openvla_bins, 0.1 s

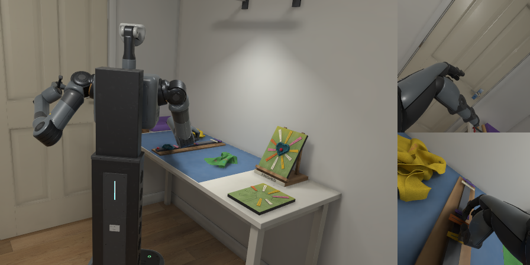R -43 69 2172, -6 96 27, 89 -7 45, 0, tips 17 35 107, 25 58 109, 6 44 68, -13 41 61. L -748 -258 1855, 41 -9 91, 88 28 -37, 96, tips 17 13 122, 29 -106 123, 6 -107 125, -18 -107 121. Camera 683, 8 -96 -27

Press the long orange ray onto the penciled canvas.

130 114 122 128 128 128 1 128 130 128 128 127 127 128 127 127 128 128 128 128 128 128 128 128 128 255 128 128 128 128 128 128 128 128 128 128 128 128
